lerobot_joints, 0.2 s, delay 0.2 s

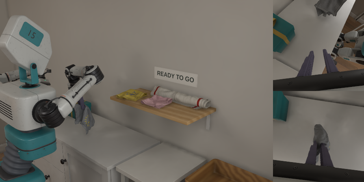R joints 116 -5 -100 82 -76 80 86, 443 109 220, 24 3 -97, 0 -100 -3, 11. L joints 88 90 -78 97 -57 92 -39, 380 397 207, 5 -53 -85, -77 -56 30, 32. Torso joints 305. Base. Camera -529 -1360 839, 68 68 -29, 71 -71 -1
{"right_j1.pos": 115.7, "right_j2.pos": -5.3, "right_j3.pos": -99.5, "right_j4.pos": 81.7, "right_j5.pos": -76.4, "right_j6.pos": 79.8, "right_j7.pos": 85.6, "right_grip.pos": 9, "left_j1.pos": 88.4, "left_j2.pos": 89.9, "left_j3.pos": -78.4, "left_j4.pos": 97.0, "left_j5.pos": -57.5, "left_j6.pos": 91.6, "left_j7.pos": -39.1, "left_grip.pos": 25, "t1.pos": 305.4, "forward.pos": 0.0, "left.pos": 0.0, "turn_left.pos": 0.0}

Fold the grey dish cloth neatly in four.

{"right_j1.pos": 116.2, "right_j2.pos": -4.8, "right_j3.pos": -99.1, "right_j4.pos": 81.9, "right_j5.pos": -76.3, "right_j6.pos": 80.0, "right_j7.pos": 85.1, "right_grip.pos": 4, "left_j1.pos": 88.4, "left_j2.pos": 89.9, "left_j3.pos": -78.4, "left_j4.pos": 97.0, "left_j5.pos": -57.5, "left_j6.pos": 91.6, "left_j7.pos": -39.0, "left_grip.pos": 25, "t1.pos": 305.4, "forward.pos": 0.1, "left.pos": -0.1, "turn_left.pos": 0.0}
